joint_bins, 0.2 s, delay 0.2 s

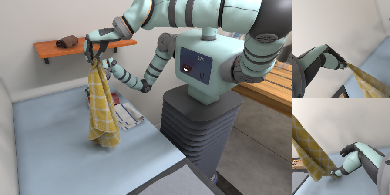R joints 23 14 14 118 80 -85 65, 513 -167 1000, 16 89 -42, 99 -14 9, 55, tips 13 6 104, 17 73 105, 4 73 105. L joints 133 52 -98 95 95 -54 87, 574 2 1223, 26 -24 -94, -92 23 -31, 0, tips 12 -33 106, 17 -42 105, 4 -40 106. Torso joints 235. Base. Camera 731 502 1414, -49 -69 -53, -82 57 3

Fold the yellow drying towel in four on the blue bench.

128 128 128 128 128 128 128 173 128 128 128 128 128 128 128 128 128 123 135 134 135 131 136 110 0 128 128 128 128 128 128 128 128 128 128 128 128 128
